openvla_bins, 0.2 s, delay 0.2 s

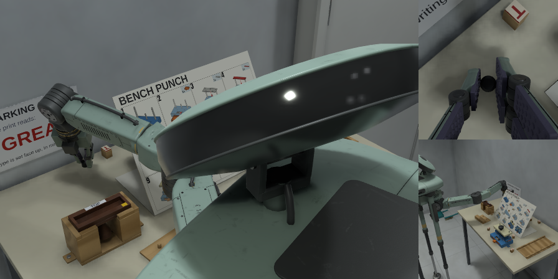R -329 47 1381, 3 52 85, 100 2 -5, 16. Base. Camera 1657, -1 -83 -55

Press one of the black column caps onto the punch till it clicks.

133 128 91 128 130 129 19 128 128 128
